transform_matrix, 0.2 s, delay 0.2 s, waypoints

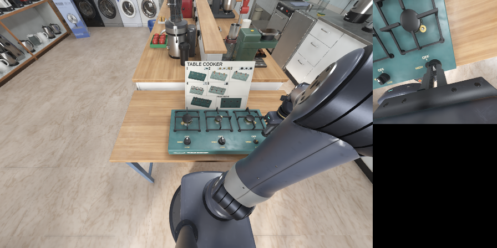R 325 -240 150, 0 -1 -100, 1 -100 1, 11. Base. Head 0 55. Camera 12 153 656, 57 0 -82, 0 -100 0
matrix: 1.000 0.010 0.004 0.325 0.010 -1.000 -0.007 -0.240 0.004 0.007 -1.000 0.150; gripper: 0.011
base: 0.000 0.000 0.000
head: -0.002 0.959

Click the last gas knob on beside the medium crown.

matrix: 1.000 0.003 0.005 0.327 0.003 -1.000 0.002 -0.212 0.005 -0.002 -1.000 0.138; gripper: 0.000
base: 0.000 -0.001 0.000
head: 0.005 0.942
